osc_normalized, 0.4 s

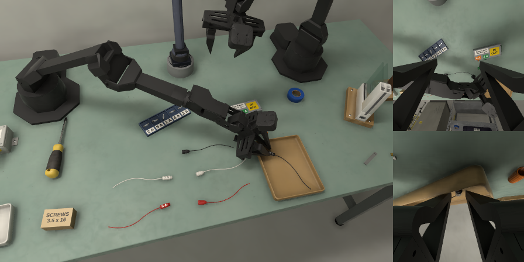R 420 182 24, 37 69 -62, -86 51 6, 22. L 210 76 239, -6 -13 -99, 23 96 -14, 66. Camera 755 -154 719, -54 17 -83, 24 97 4

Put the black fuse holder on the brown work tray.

[-0.040, -0.072, 0.165, -0.005, 0.005, -0.001, 0.14, 0.000, 0.002, 0.000, 0.000, 0.000, 0.000, -1.00]
